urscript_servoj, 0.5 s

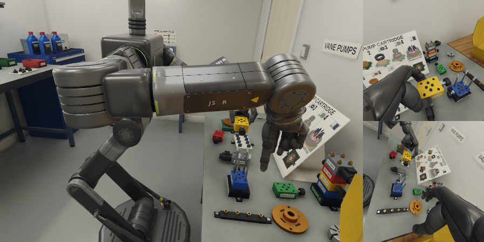R joints 121 82 -114 92 122 -70 -51, 424 -423 254, 0 0 -100, 55 83 0, 72, tips 15 3 125, 24 90 126, 6 91 126, -10 41 66, -21 39 60. L joints 54 9 -58 115 28 -95 79, 415 -98 199, -4 -40 -91, -100 6 1, 42, tips 15 -17 124, 24 -74 125, 6 -75 125, -10 -43 56, -22 -42 51. Torso joints 319. Base. Camera 245 -865 530, -7 91 -41, 99 9 4
servoj([2.1102, 1.4293, -1.9964, 1.6041, 2.1295, -1.2211, -0.8921]) # right
rq_move(64) # right
set_thumb([0.015, 0.003, 0.125]) # right
set_index([0.024, 0.090, 0.126]) # right
set_middle([0.006, 0.091, 0.126]) # right
set_ring([-0.010, 0.041, 0.066]) # right
set_little([-0.021, 0.039, 0.060]) # right
servoj([0.9447, 0.1566, -1.0111, 2.0062, 0.4898, -1.6551, 1.3778]) # left
rq_move(143) # left
set_thumb([0.015, -0.017, 0.124]) # left
set_index([0.024, -0.074, 0.125]) # left
set_middle([0.006, -0.075, 0.125]) # left
set_ring([-0.010, -0.043, 0.056]) # left
set_little([-0.022, -0.042, 0.051]) # left
set_torso([0.319])
set_base([0.000, 0.000, 0.0000])

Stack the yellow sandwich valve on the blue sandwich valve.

servoj([2.1120, 1.4290, -1.9955, 1.6078, 2.1279, -1.2218, -0.8870]) # right
set_index([0.024, 0.091, 0.126]) # right
servoj([1.0535, -0.0369, -1.1346, 1.7758, 0.4339, -1.6151, 1.5159]) # left
rq_move(182) # left
set_thumb([0.019, -0.050, 0.115]) # left
set_index([0.022, -0.059, 0.121]) # left
set_middle([0.005, -0.058, 0.120]) # left
set_ring([-0.010, -0.044, 0.056]) # left
set_little([-0.021, -0.041, 0.051]) # left
set_torso([0.318])
